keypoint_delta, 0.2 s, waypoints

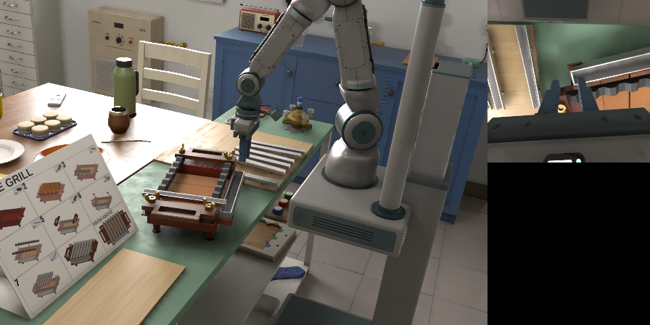R 51 658 1447, 0 100 -1, -29 -1 -96, 27. Base. Camera 802, 3 43 90, 100 -7 0

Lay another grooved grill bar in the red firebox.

R515521548501500500499500501 B500500500
